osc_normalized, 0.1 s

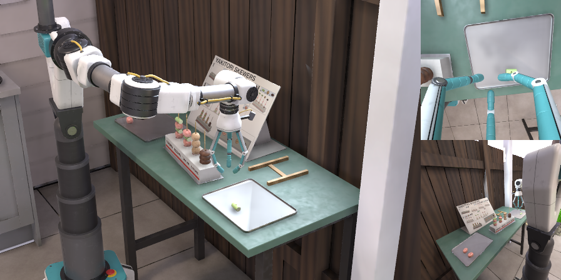R 423 -449 122, -1 0 -100, -46 -89 0, 33, tips 0 -23 199, 20 11 200, -20 11 200. Base. Camera -357 -2137 1156, 35 82 -45, 92 -40 -1

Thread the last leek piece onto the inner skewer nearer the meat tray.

[0.002, -0.098, -0.091, -0.004, 0.002, 0.007, 0.62, 0.000, 0.000, 0.000, 0.000, 0.000, 0.000, 0.000, 0.000, 0.000, 0.000, 0.000, 0.000]
